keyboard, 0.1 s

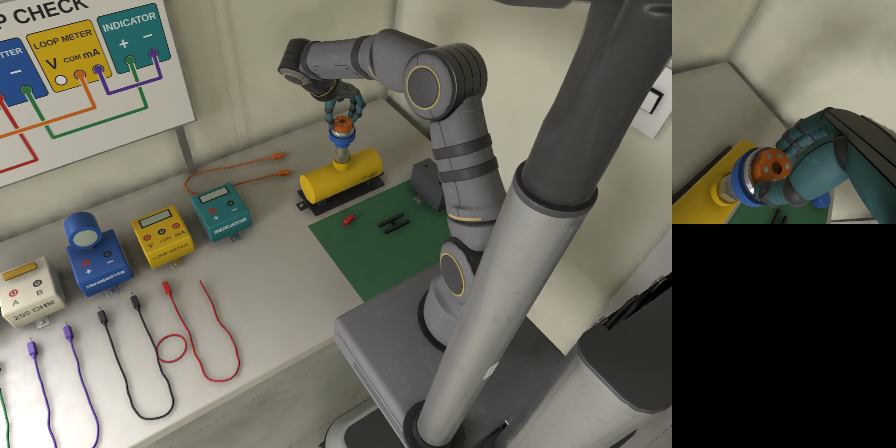R 17 668 851, -1 100 3, 81 -1 59, 40, tips 13 12 105, 17 65 105, 4 64 106. Base. Camera 882, 0 77 64, 100 0 0

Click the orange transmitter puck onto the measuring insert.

> z8 thumb -1 1 0
